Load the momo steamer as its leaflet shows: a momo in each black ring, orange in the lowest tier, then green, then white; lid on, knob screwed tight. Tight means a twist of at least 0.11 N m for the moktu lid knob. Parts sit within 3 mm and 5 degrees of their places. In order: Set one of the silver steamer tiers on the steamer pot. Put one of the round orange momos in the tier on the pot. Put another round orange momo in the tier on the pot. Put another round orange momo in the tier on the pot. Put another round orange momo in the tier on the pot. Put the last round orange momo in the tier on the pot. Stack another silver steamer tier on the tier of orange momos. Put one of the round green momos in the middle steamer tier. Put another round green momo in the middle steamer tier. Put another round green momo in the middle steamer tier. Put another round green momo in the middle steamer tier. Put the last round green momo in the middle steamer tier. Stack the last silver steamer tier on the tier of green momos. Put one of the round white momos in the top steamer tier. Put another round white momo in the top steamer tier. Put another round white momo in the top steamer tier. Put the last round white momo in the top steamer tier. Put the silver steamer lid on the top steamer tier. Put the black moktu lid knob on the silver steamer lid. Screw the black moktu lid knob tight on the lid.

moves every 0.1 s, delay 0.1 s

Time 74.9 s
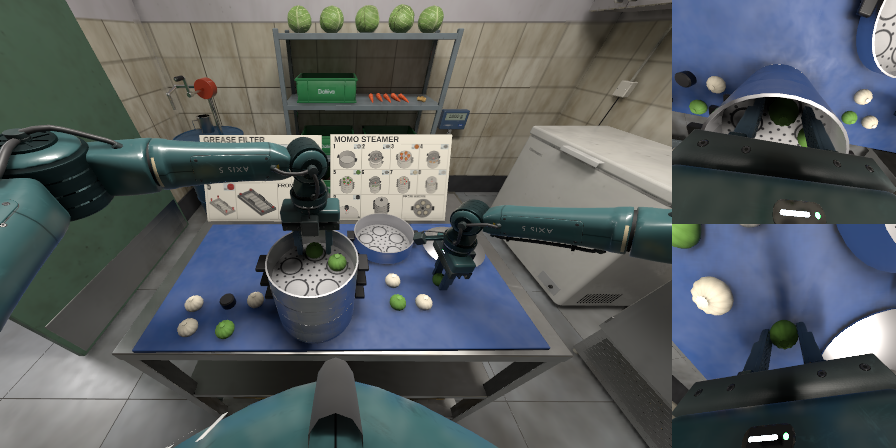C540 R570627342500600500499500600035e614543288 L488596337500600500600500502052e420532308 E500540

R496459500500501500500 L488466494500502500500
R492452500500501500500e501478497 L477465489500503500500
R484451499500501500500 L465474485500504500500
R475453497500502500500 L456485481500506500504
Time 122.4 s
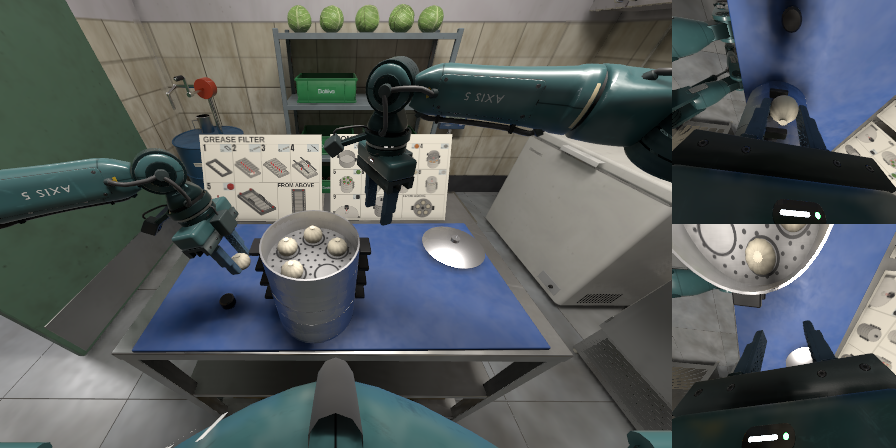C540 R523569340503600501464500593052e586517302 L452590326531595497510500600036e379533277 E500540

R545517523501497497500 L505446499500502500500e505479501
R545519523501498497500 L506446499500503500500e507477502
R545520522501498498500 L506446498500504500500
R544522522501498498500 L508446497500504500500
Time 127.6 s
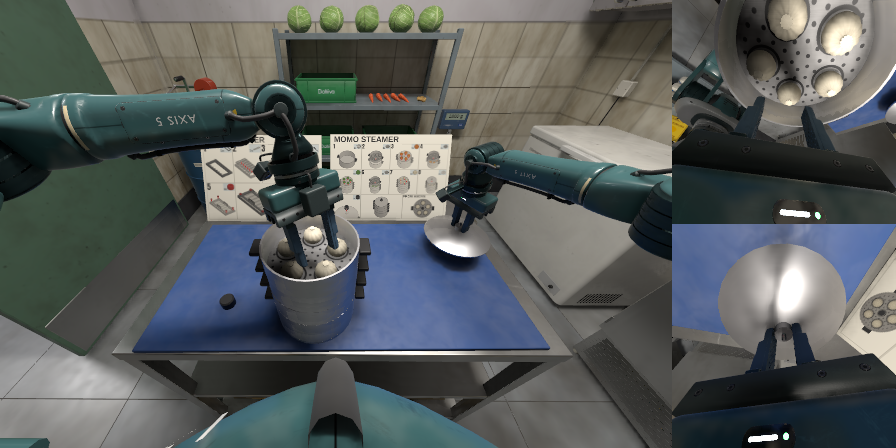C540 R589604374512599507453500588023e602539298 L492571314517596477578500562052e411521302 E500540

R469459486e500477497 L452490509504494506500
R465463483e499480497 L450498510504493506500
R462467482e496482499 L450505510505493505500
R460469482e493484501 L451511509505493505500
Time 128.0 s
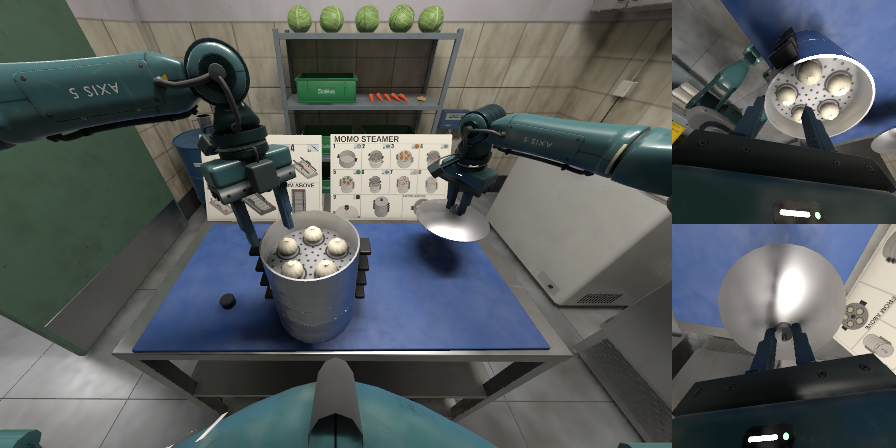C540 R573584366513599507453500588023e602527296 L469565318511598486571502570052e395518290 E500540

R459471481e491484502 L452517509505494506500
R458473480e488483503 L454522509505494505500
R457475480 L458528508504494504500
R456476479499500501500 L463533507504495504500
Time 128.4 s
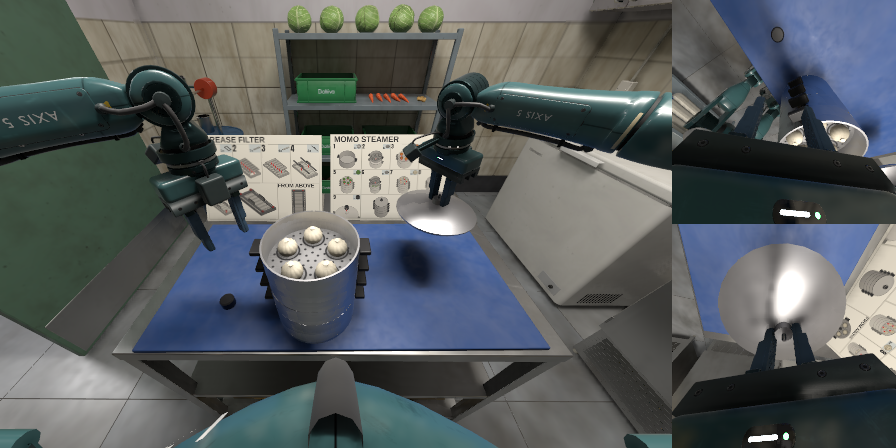C540 R558573358513599507453500588023e599521297 L450572322506600493564501576052e386522283 E500540

R456477479 L469539507504496504500
R456478479 L476543505503497503500
R455480479 L484546503502498502500
R455481478 L490546502501498501500
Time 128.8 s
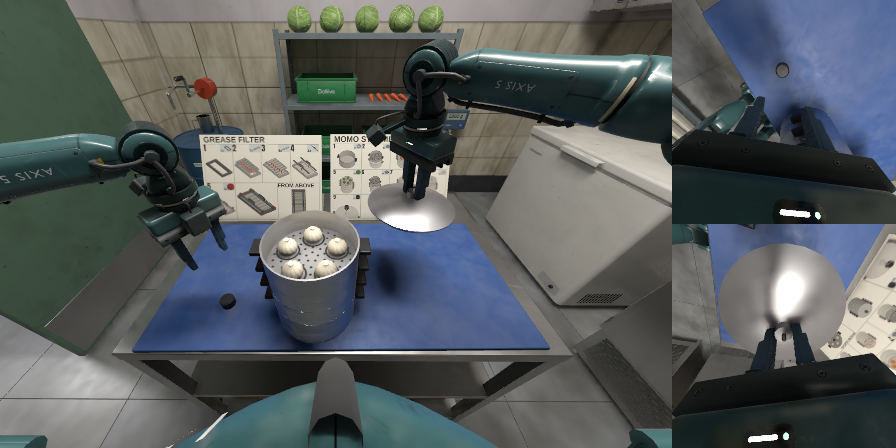C540 R538563349512599506453501588023e590515300 L437589325501600499559500580052e379530276 E500540

R454482478e472484504 L494543501
R454483478e469484503 L497537501
R454485478e467487503 L499528501501500500500
R454487478e466490502 L500520500
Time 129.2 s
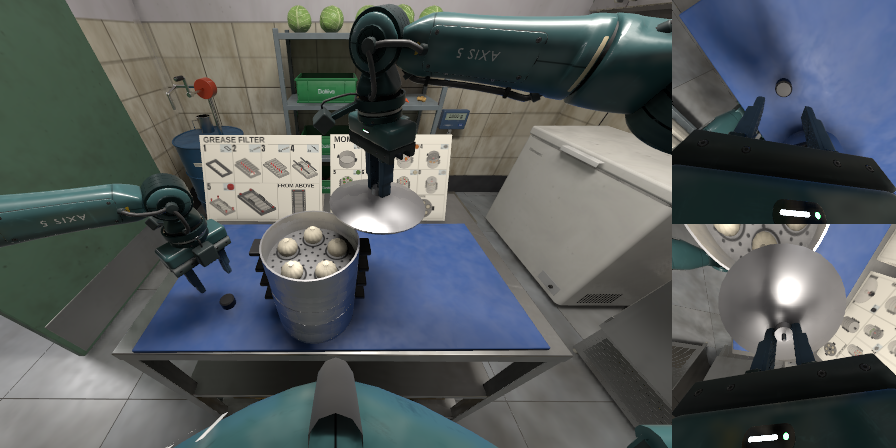C540 R518555339513599506453501588023e578509302 L434608325500600499558500581052e379537277 E500540

R453491478e464492502 L501510500
R454496478e464494501
R461506481e470499501
R470516485e478504502 L500500499
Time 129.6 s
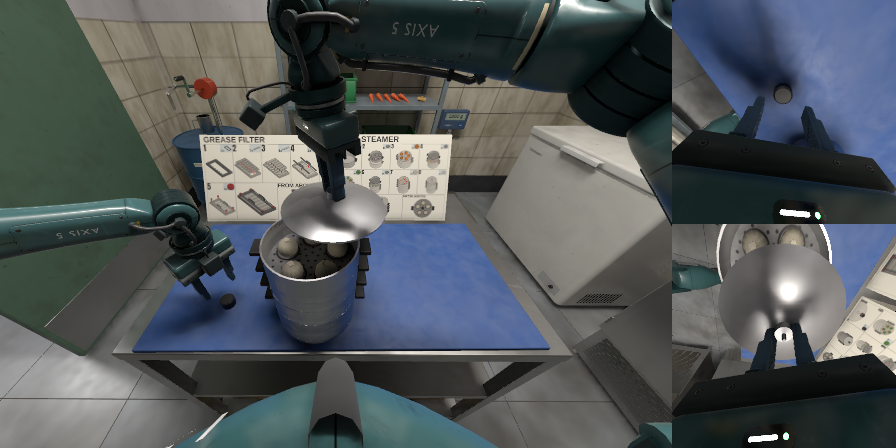C540 R497552329513599506453501588023e562505303 L434613325500600500558500581052e379539278 E500540

R483520492e488507503
R495518498e498508504
R500511499e501505503
Re501500500
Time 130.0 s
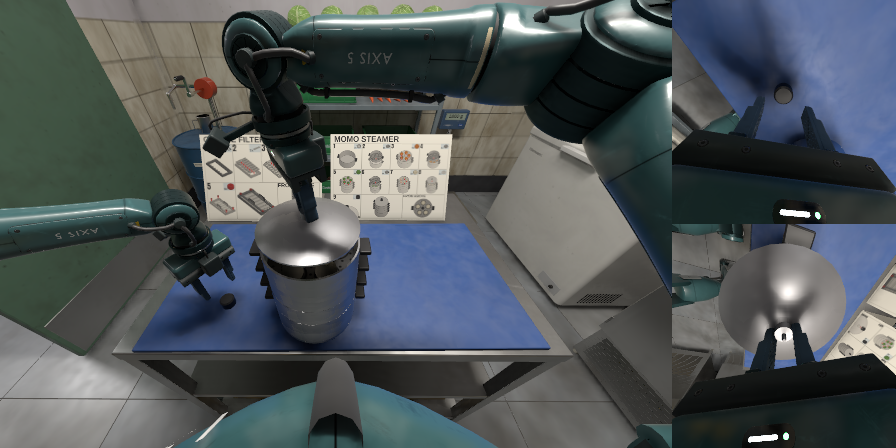C540 R489559325513599506453501588023e555508304 L434613325500600500558500581052e379539277 E500540

hold
hold
R501504500
R501508499501500500500
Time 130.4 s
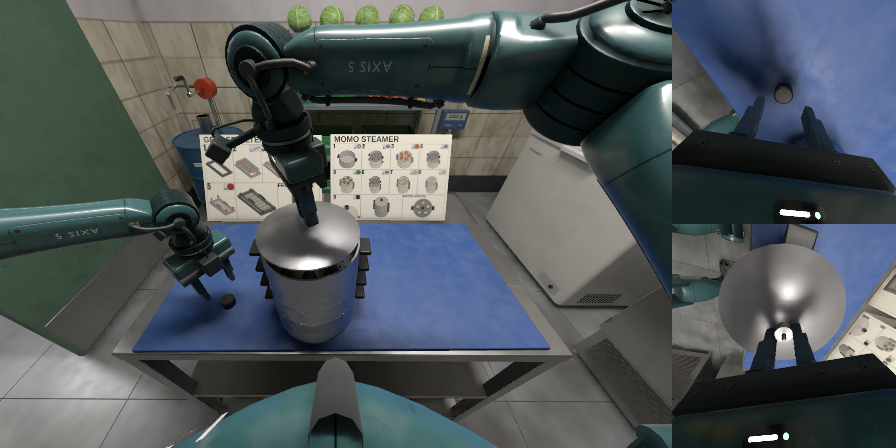C540 R489560325513599506453501588023e555508304 L434613325500600500558500581052e379539277 E500540

R501510498
R500508499
R500504500
hold
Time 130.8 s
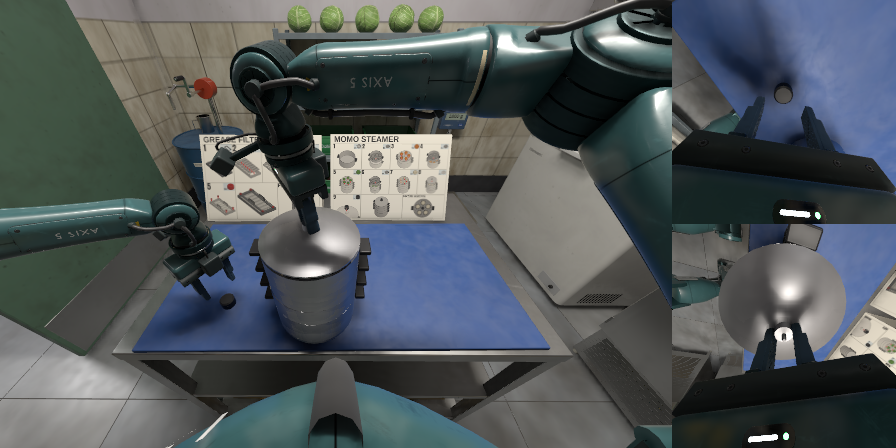C540 R489564324513599507453500588023e556509305 L434613325500600500558500581052e379539277 E500540

hold
R500501499
R500502499
R500502500
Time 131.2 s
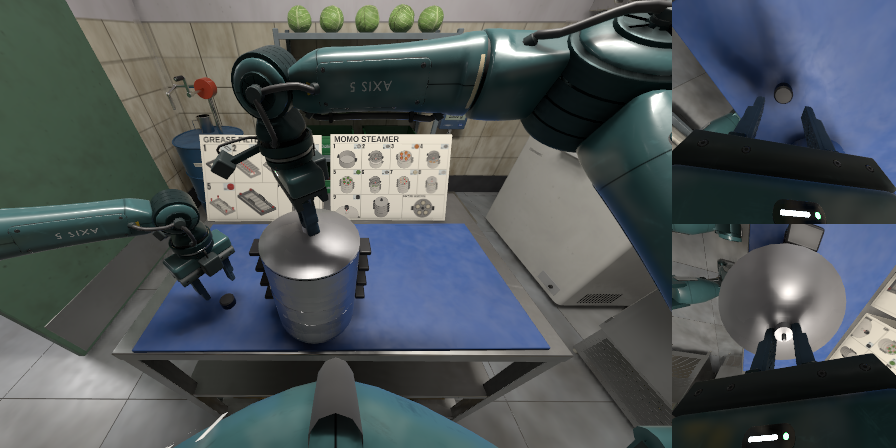C540 R489565324513599506453500588023e556510305 L434613325500600500558500581052e379539277 E500540

R500502500500500500520
R500502500
hold
hold
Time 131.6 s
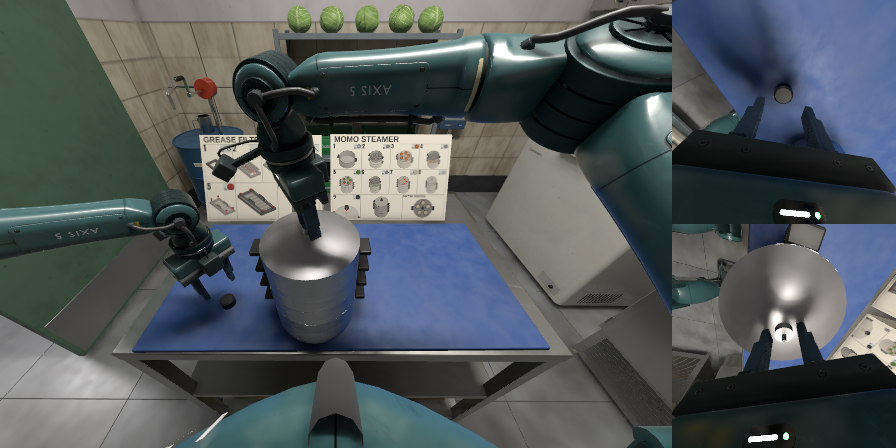C540 R489566324513599506453500588039e556510305 L434613325500600500558500581052e379539277 E500540

hold
hold
R505489500 L500506500
R513480501 L501512500
R529482502499500501500 L502516500e503503505
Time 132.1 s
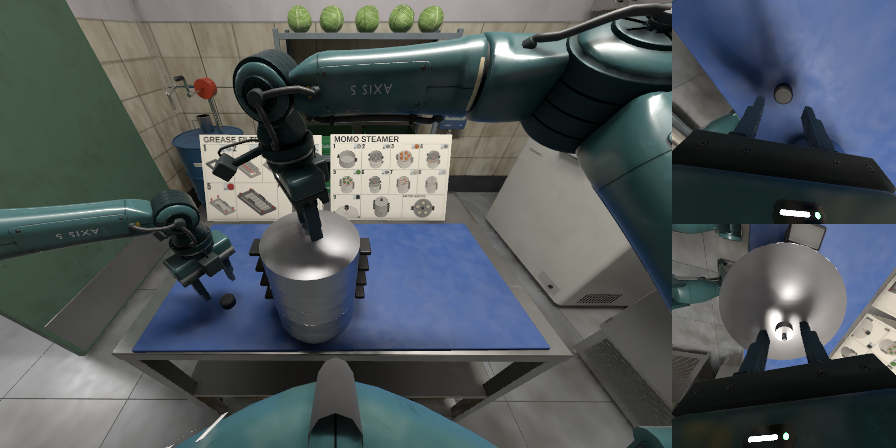C540 R491563324513599507453500588043e559508304 L434615325500600500558500581052e379540278 E500540

R543490503498500502500 L501517500e503502504
R550497503498500503500 L500511501
R551500502499500503500 L500503500
R551502502499500502500
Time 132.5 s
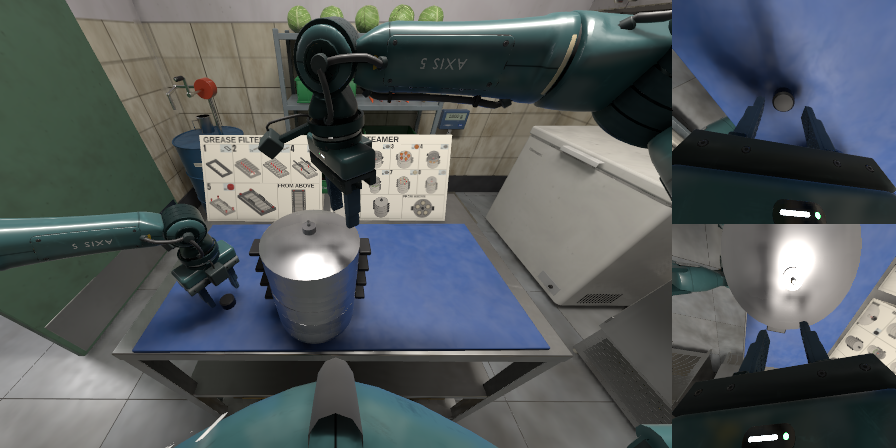C540 R507559325509599505453500588043e574508302 L434621325500600500558500581052e380541279 E500540

R551504503498500502500 L500500500
R551506503498500502500e545510481
R552507503498500502500e543511478
R551508503498500502500e540514477
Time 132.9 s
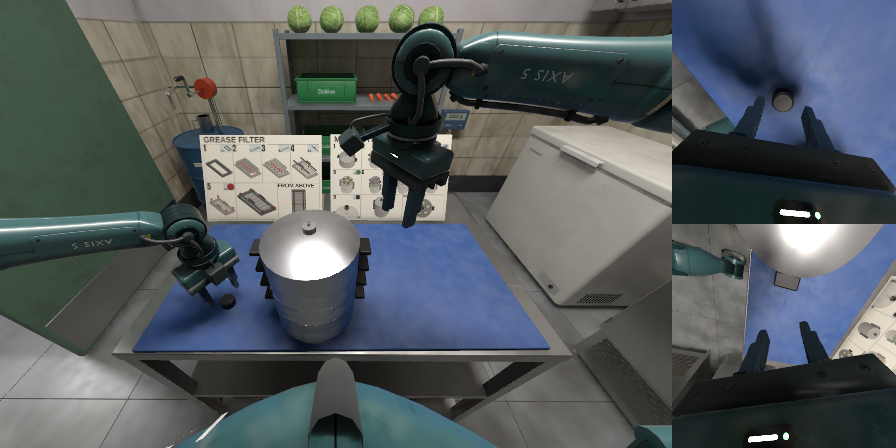C540 R530561327505600503453500588043e596513295 L434621325500600500558500581052e380541279 E500540

R550509503498500502500e536516476
R544511502499500502500e530514477
R536512502499500502500
R525513501
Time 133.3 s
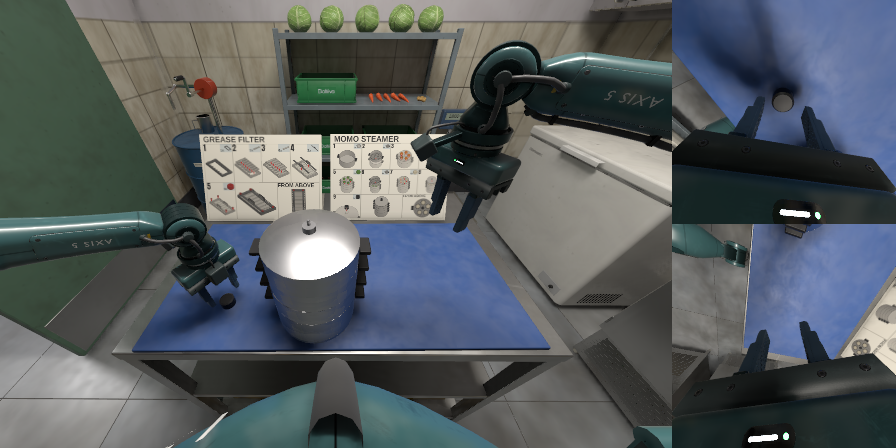C540 R552565328501600501453500588043e612519285 L434621325500600500558500581052e380541279 E500540

R514514501
R506509501
hold
R500500500
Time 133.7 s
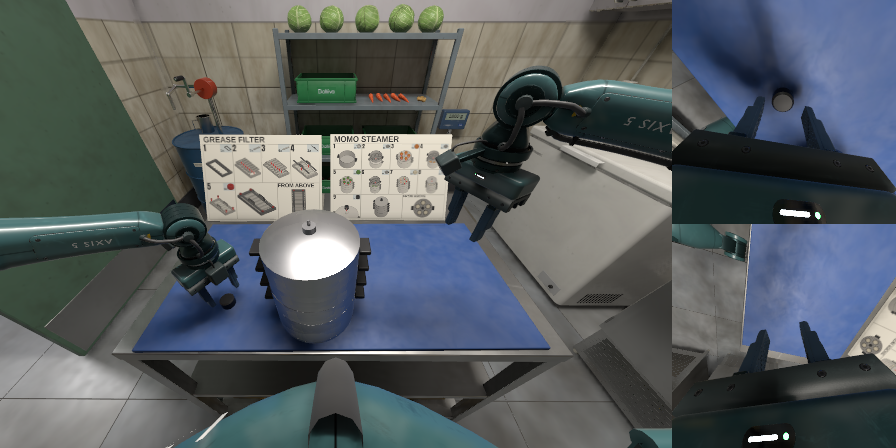C540 R559570329500600500453500588043e617523281 L434621325500600500558500581052e380541279 E500540

hold
L500502500
L500510499
L500518499500500500492
L500518500
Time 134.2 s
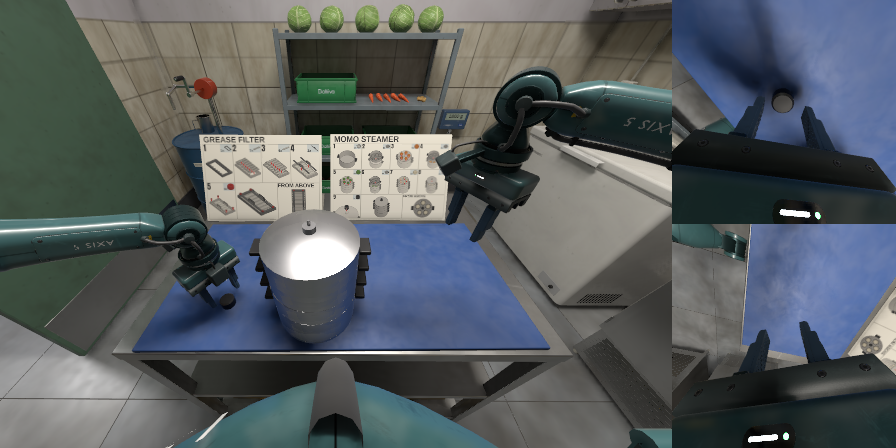C540 R559570329500600500453500588043e617523281 L434622325500600500558500581052e380541280 E500540

L500514500
L499507500
L500502500
hold
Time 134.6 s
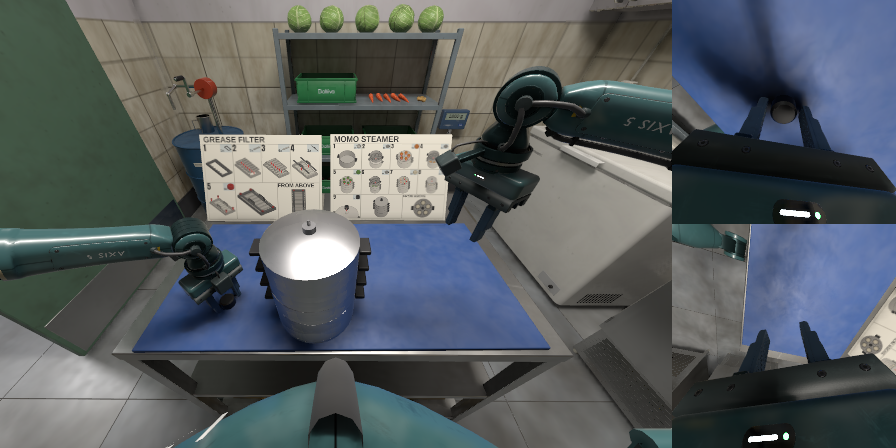C540 R559570329500600500453500588043e617523281 L434628325500600500558500581044e381544281 E500540

L500500500500500500481
hold
hold
hold
hold
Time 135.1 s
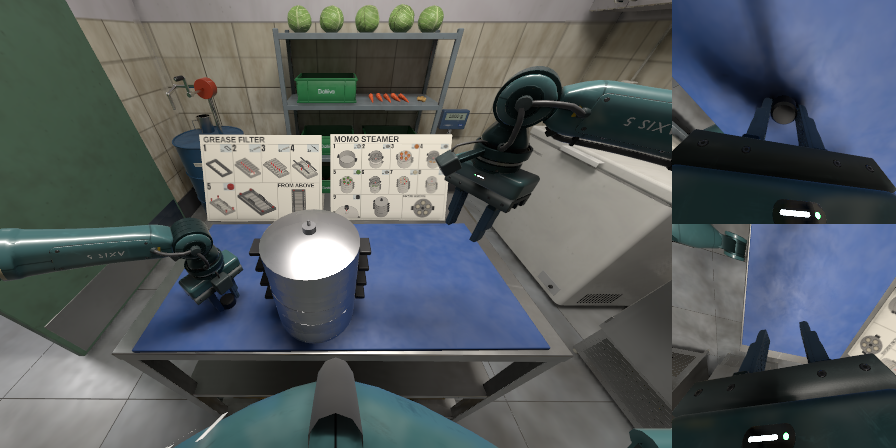C540 R559570329500600500453500588043e617523281 L434629325500600500558500582033e381544281 E500540

hold
L500487500
L500472500500500500490
L501460500
L504451500e497482495
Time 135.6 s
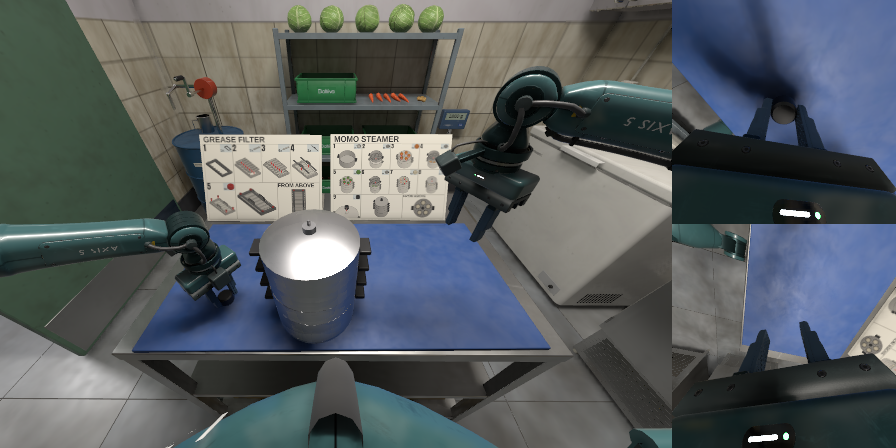C540 R559570329500600500453500588043e617523281 L434623325500600500558500582033e380542279 E500540

L506447500499499500500e499480497
L510447499499498500500e502480500
L515448499500498500500e506480504
L520450500500498500500e511478509
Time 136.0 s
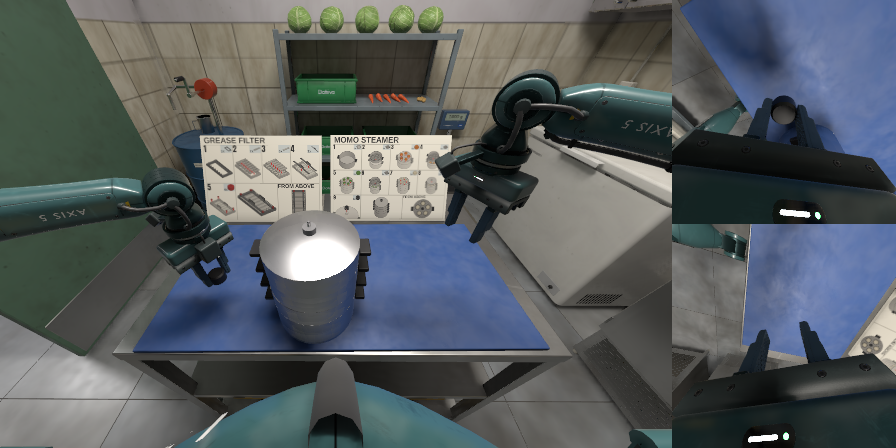C540 R559571328500600500453500588043e617524281 L437600325501600500557500582033e379534278 E500540

L525453499499497500500
L530455499500496500500
L534458500500495500500
L538461500500495500500
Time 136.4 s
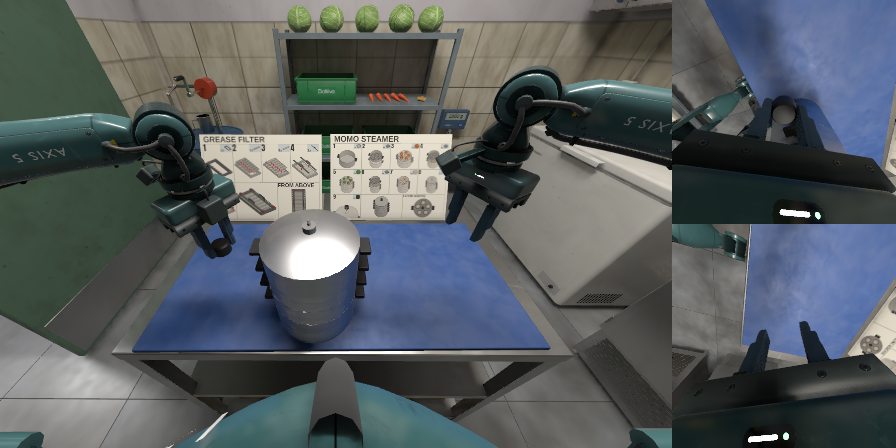C540 R559570329500600500453500588043e617523281 L447578325500600500553500585033e385524282 E500540

L542464499500495499500
L544468498500494499500
L546471499499493500500
L547475499499494500500
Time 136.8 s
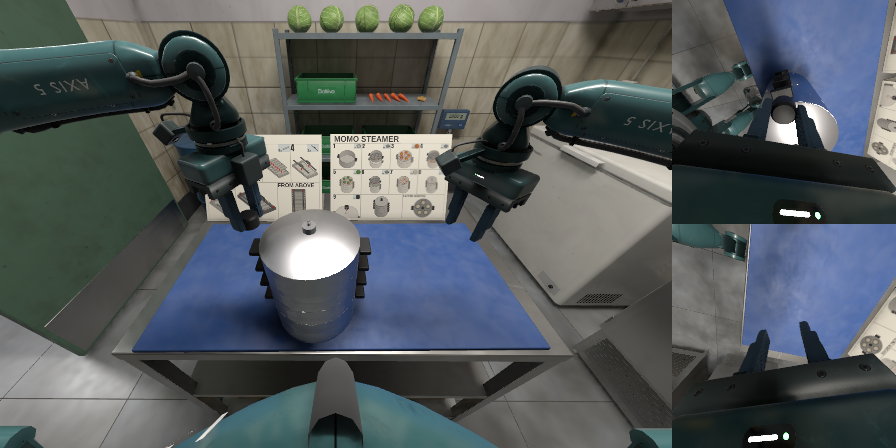C540 R559570329500600500453500588043e617523281 L465562324500600500545500589033e398514291 E500540

L546483499500494499500e538482513
L540492499501494499500
L527505499
L514514500500499500500
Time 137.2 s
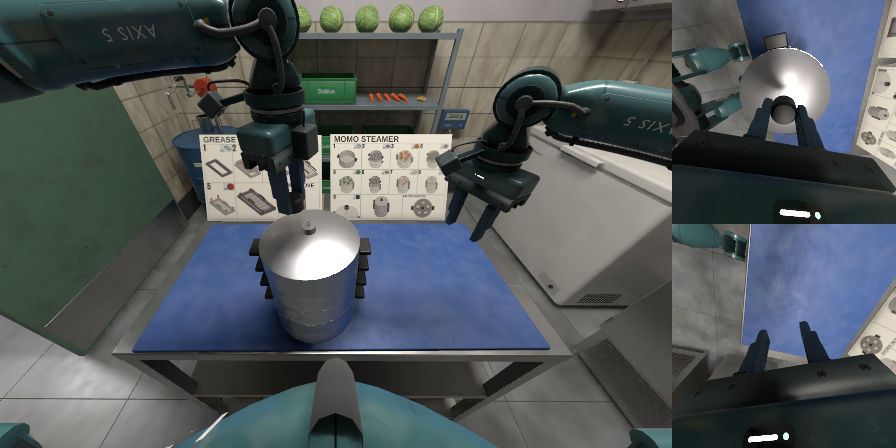C540 R559570329500600500453500588043e617523281 L485554324500600500536500593033e415506297 E500540

L505512500
L501505500
hold
hold
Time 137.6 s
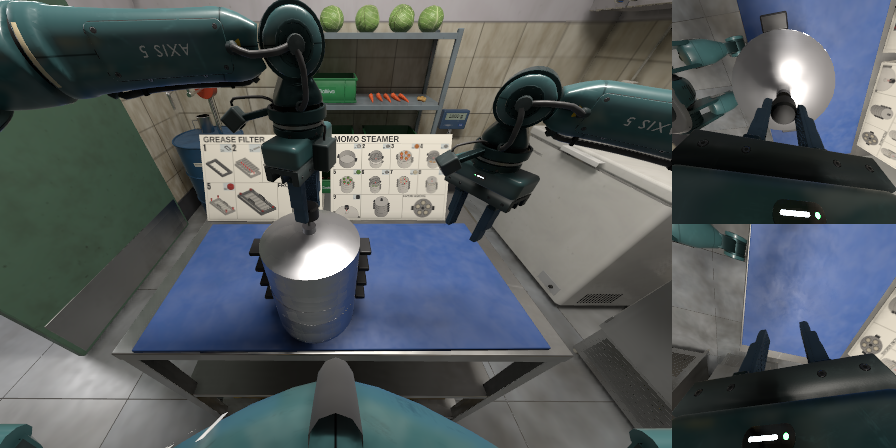C540 R559570329500600500453500588043e617523281 L489558324500600500535500594033e418508299 E500540

hold
L499503500
L498506500
L499508500
L500508500
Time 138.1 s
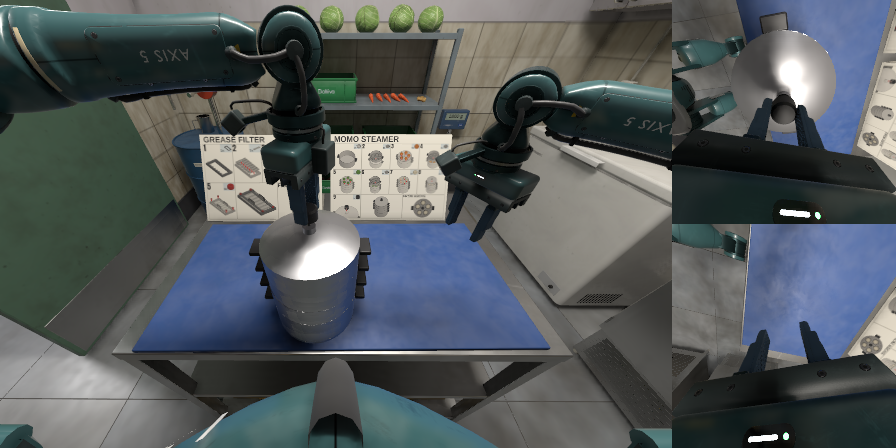C540 R559570329500600500453500588043e617523281 L488560324500600500535500594033e418508299 E500540

L500508500
L500507500
L500504500
hold
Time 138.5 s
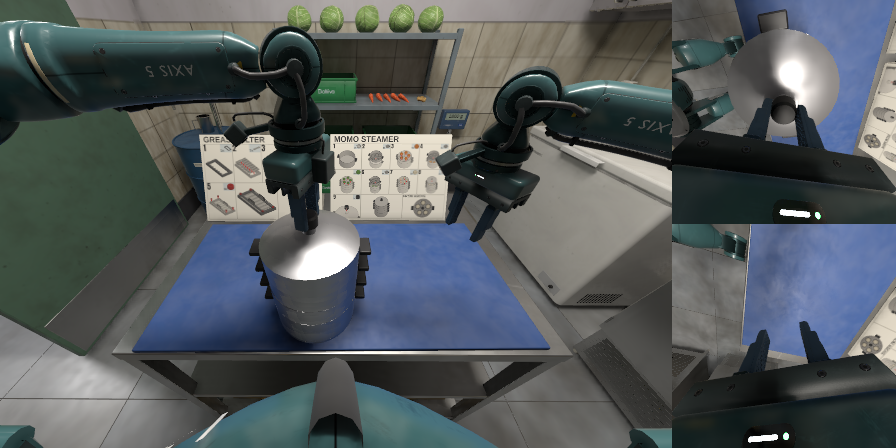C540 R559570329500600500453500588043e617523281 L488563324500600500535500594033e417510300 E500540

hold
L500503500500507500500
L500503500500517500500
R500500500 L500503500500532500500
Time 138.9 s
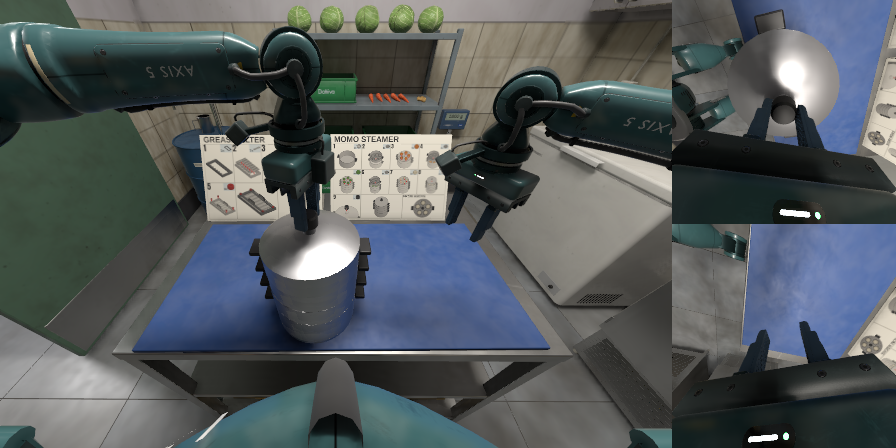C540 R559570329500600500453500588043e617523281 L488563324500600500543500590033e417510300 E500540

L500503500500545500500
L499503500500551500500
L499503500500553501500
L499503500501552501500
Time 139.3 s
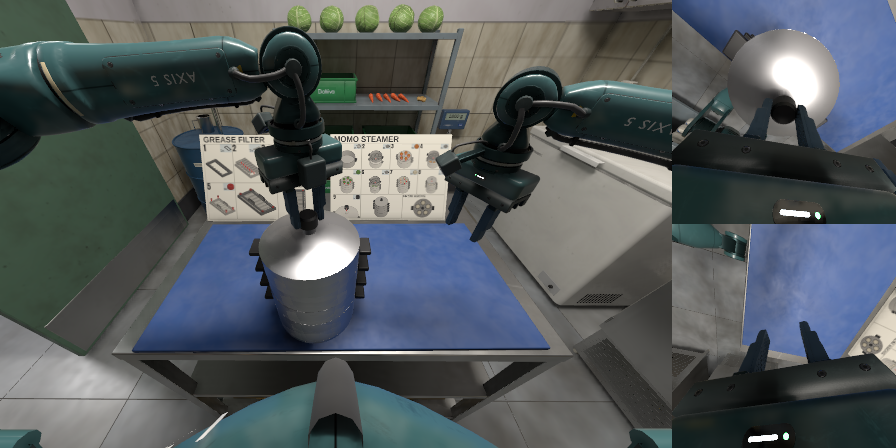C540 R559570328500600500453500588043e617523281 L488563324500600500590500544033e417514302 E500540

L499503500501551500500
L499503500500552501500
L499503500500552501500e501507503
L499503500500552501500
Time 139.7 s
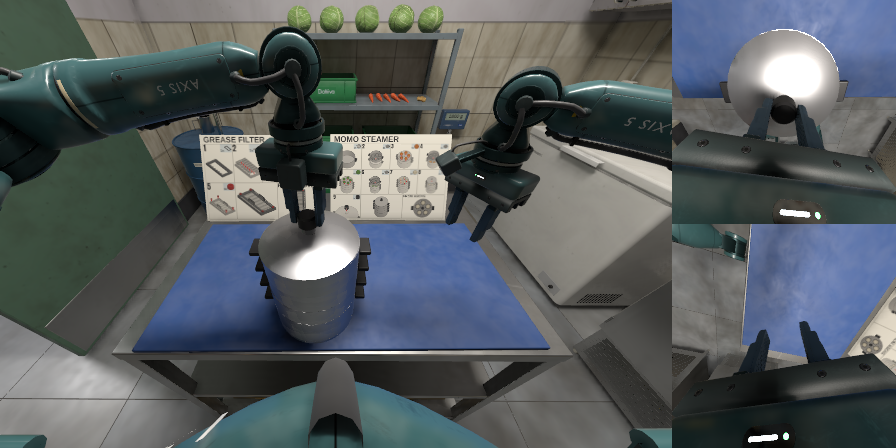C540 R559570328500600500453500588043e617523281 L488563324500600500595500467033e417518303 E500540

L499503500500552501500
L499503500501552501500
L499503500501552501500
L499503500501552501500
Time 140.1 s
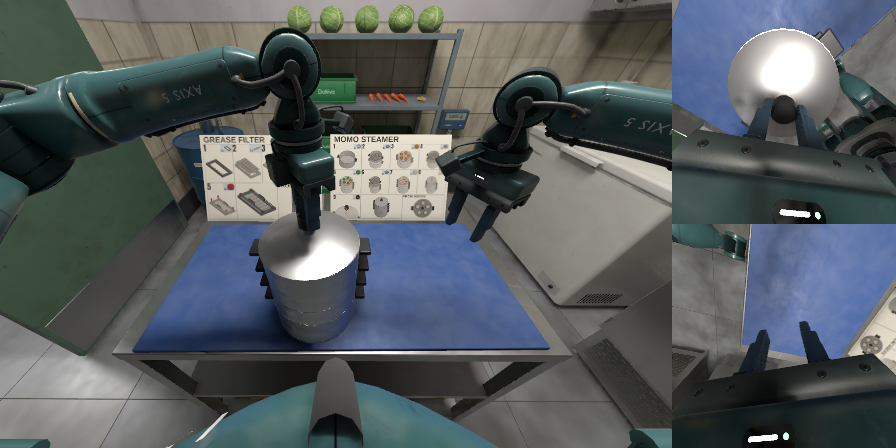C540 R559570328500600500453500588043e617523281 L488563324500600500543499410033e417522305 E500540

L499503500501552501500
L499503501501552501500e501503501
L499503501501552500500e499494498
L499503501501552500500
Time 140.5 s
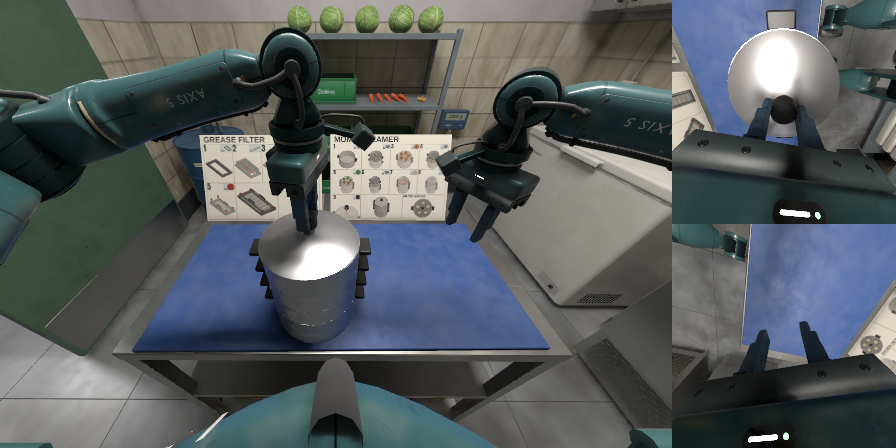C540 R559570328500600500453500588043e617523281 L488563324500600499466499406033e418525306 E500540

L499503501502552500500
L499503501502552500500e500504501
L500502501501552500500e498495498
L500502501501551500500
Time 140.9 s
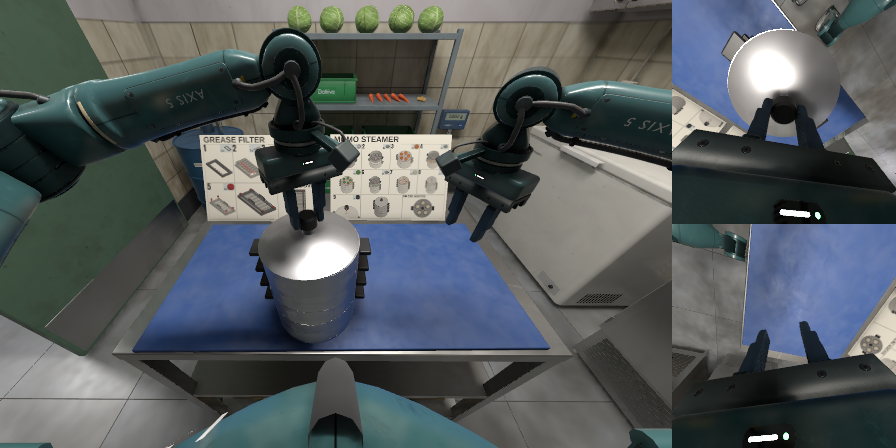C540 R559570329500600500453500588043e617523281 L488563324500600500409500458033e417525306 E500540

L500502501501552500500
L500502501501553500500e500504501
L500502501501552500500e498495498
L500502501501552500500
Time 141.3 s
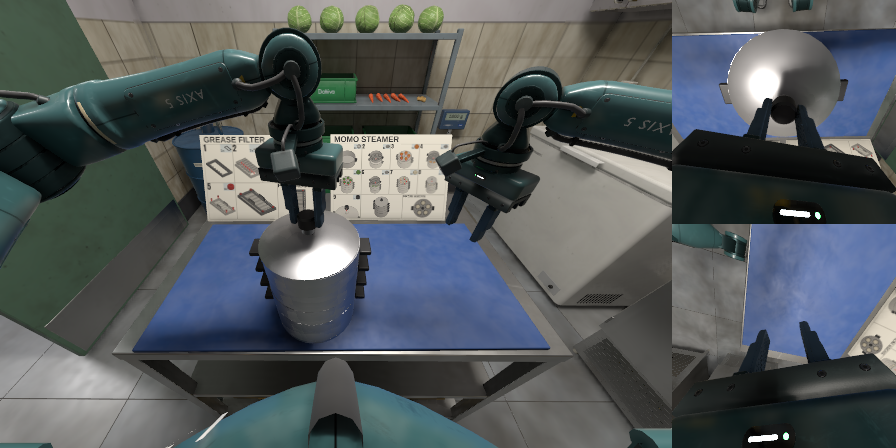C540 R559570328500600500453500588043e617523281 L488563324500600500406500535033e417525305 E500540

L500502501500548500500
L500502501500530500500
hold
L501502500500502500500
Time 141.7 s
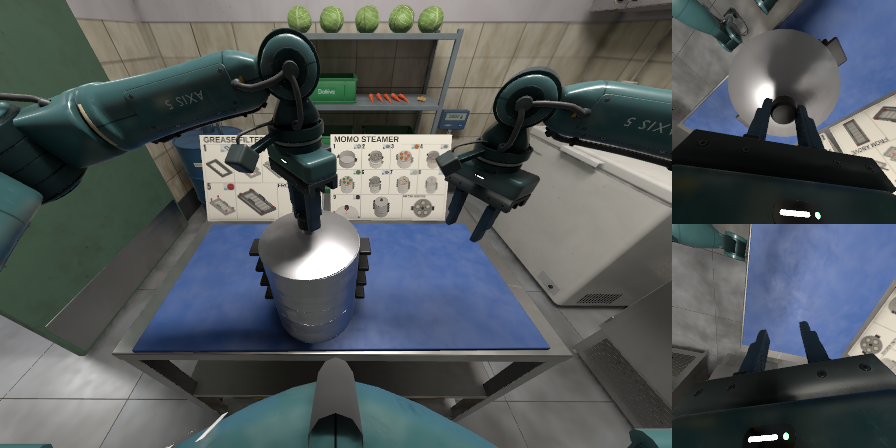C540 R559570328500600500453500588043e617523281 L488563324500600500438500579033e417525306 E500540

hold
L500502500500500500510
L500501500
L500500500
hold
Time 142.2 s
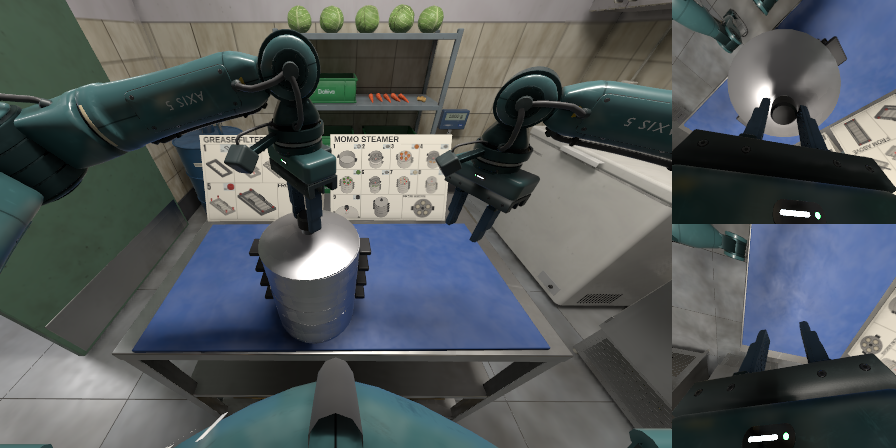C540 R559570328500600500453500588043e617523281 L488563324500600500439500579042e417525306 E500540

L501499500500499500500
L501499500500493500500e500495499
L500500500500483500500
L500500500500467500500
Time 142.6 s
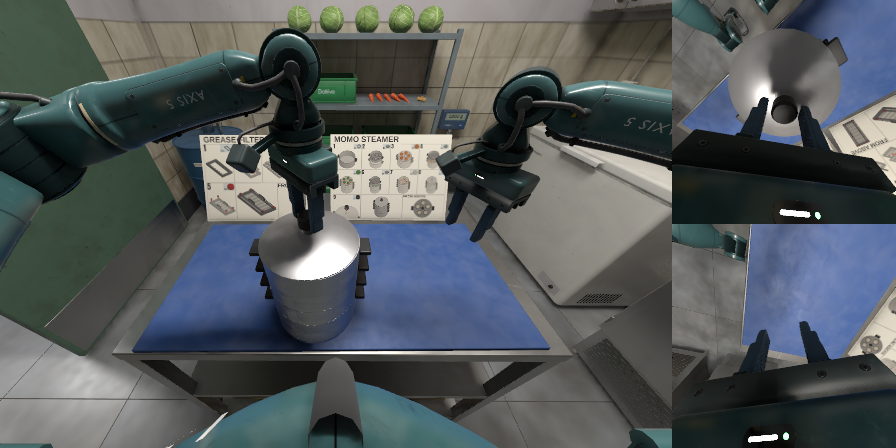C540 R559570328500600500453500588043e617523281 L488563324500600500435500576043e417525305 E500540

L500500500500453500500
L500500500500448500500e498490496
L500500500500446499500
L500499500500445499500
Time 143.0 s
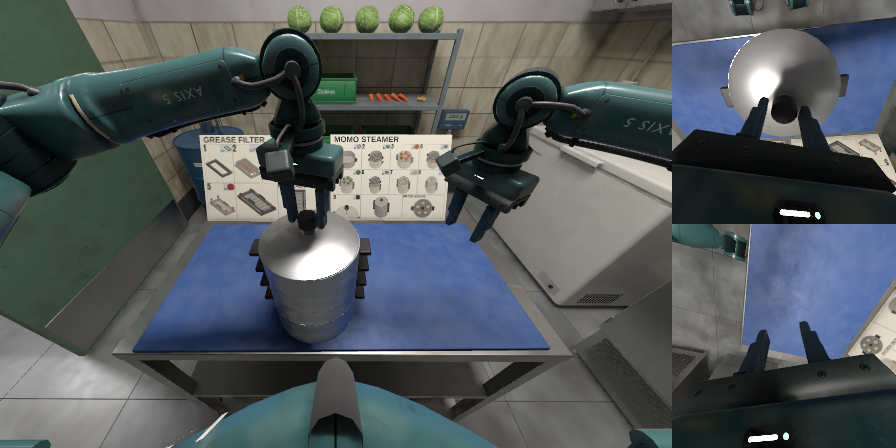C540 R559570328500600500453500588043e617523281 L488563324500600500403500522043e417521304 E500540

L500500500499446500500
L500500500499447500500
L500500500500447500500e499489496
L500500500500445499500
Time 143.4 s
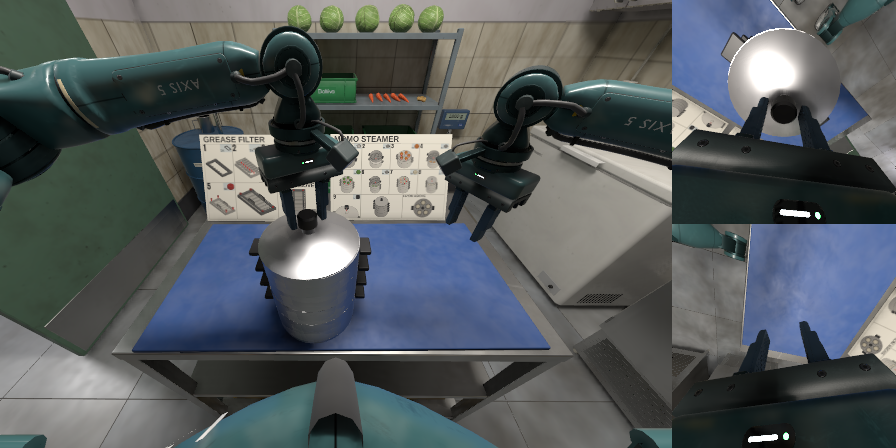C540 R559570328500600500453500588043e617523281 L488563324500600500418499443043e417518303 E500540

L500500500500446499500
L500500500500446500500e501488495
L500500500500447500500
L500499500500446499500
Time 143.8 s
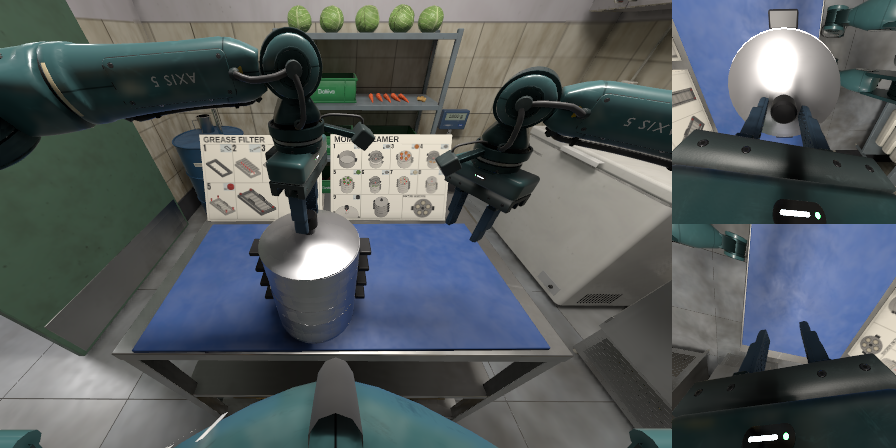C540 R559570328500600500453500588043e617523281 L488563324500600500498500400043e417512301 E500540

L500500500500446499500
L500500500499446500500e502487495
L500500500499446500500
L501500500500446499500
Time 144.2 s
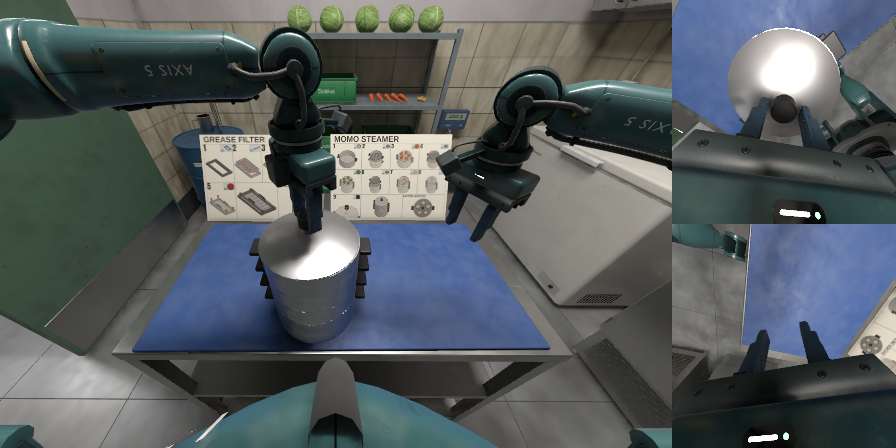C540 R559570328500600500453500588043e617523281 L488563324500600500565500424043e418508299 E500540

L500500500500445500500e503487493
L500499500500446500500
L500499500500446500500
L500500500500446499500e505486492
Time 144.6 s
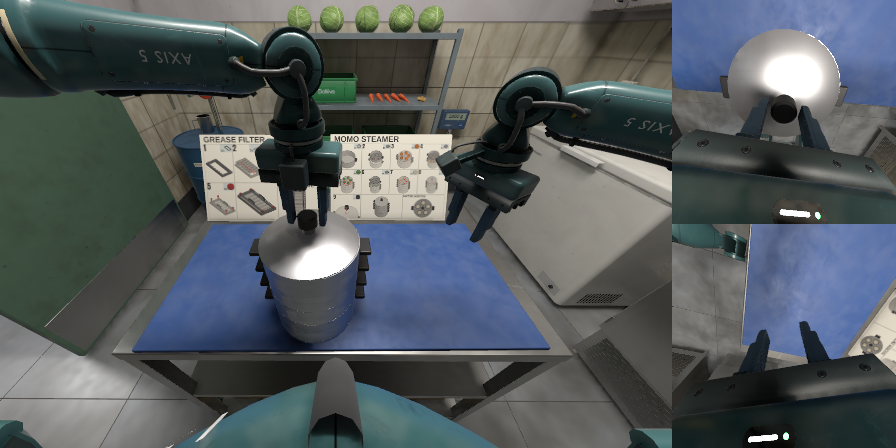C540 R559570328500600500453500588043e617523281 L488563324500600500600500497043e419502296 E500540

L500501500500446499500
L500500500499446500500
L500500500499450500500
L500500500500469500500
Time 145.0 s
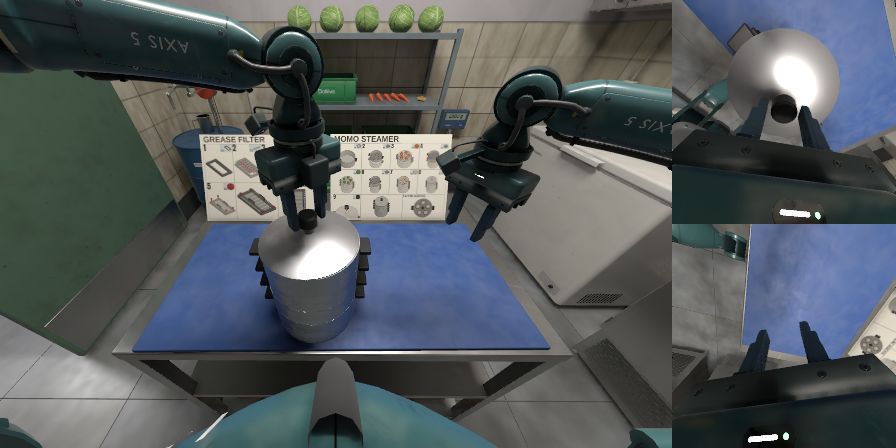C540 R559570328500600500453500588043e617523281 L488563324500600500570500571043e421496293 E500540

L500500500500490500500
hold
L500500500500500500482
hold
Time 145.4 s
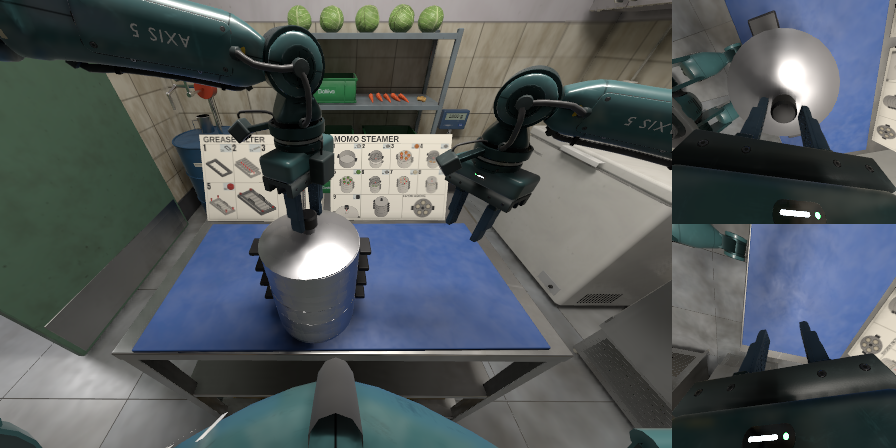C540 R559570328500600500453500588043e617523281 L488563324500600500547500588043e422494292 E500540

hold
hold
L500500500500502500500
L500501500500508500500
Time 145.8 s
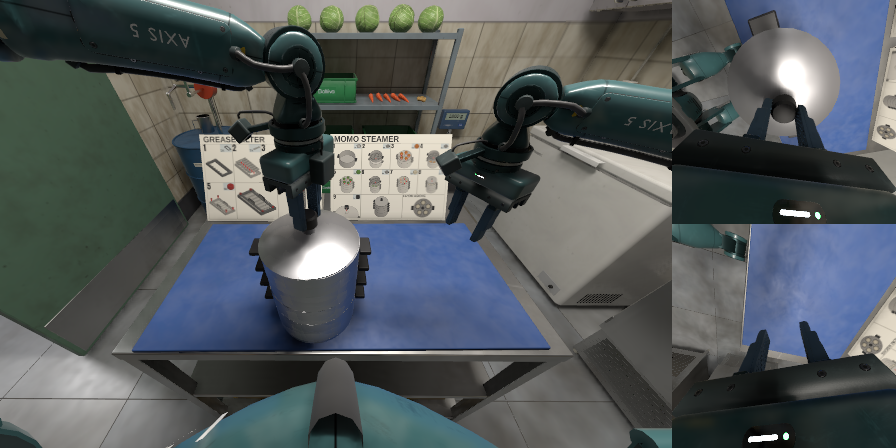C540 R559570328500600500453500588043e617523281 L488563324500600500547500588033e422494292 E500540

L500503500500517500490
L500503500500533500500e496507505
L500503500500547500500
L500503500501554500500
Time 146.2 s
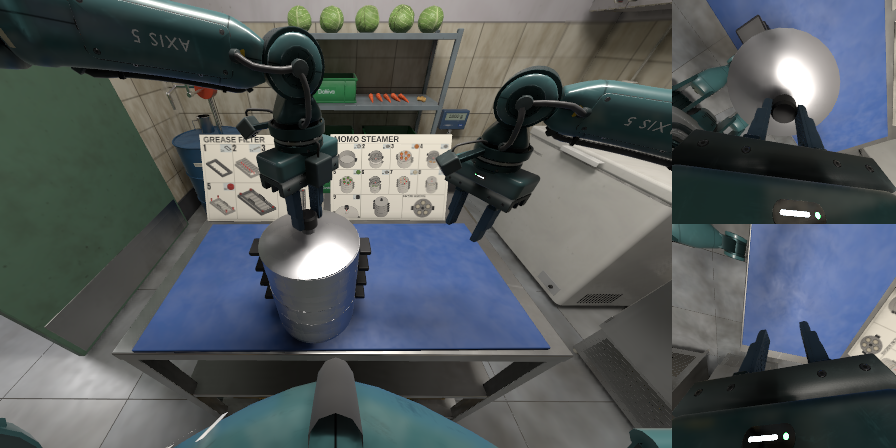C540 R559570328500600500453500588043e617523281 L488563324500600500570500571033e421496293 E500540

L500503501501555500500
L500503501500555501500
L500503501500554501500
L500503500501555500500e497512506
